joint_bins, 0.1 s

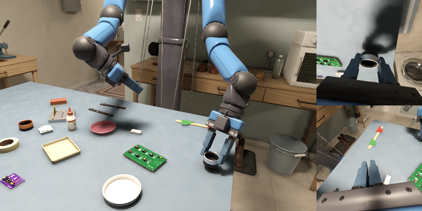R joints -19 34 45 47 -100 68, 462 88 156, -50 58 -64, 76 65 0, 8. L joints 28 22 54 25 -59 -58, 578 397 41, 46 -17 -87, 34 94 0, 44. Torso joints 794. Base. Camera 1097 432 406, -85 -35 -40, -40 92 4

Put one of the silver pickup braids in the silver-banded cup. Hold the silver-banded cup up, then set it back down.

128 128 128 128 128 128 25 128 129 123 129 132 126 111 128 128 128 128
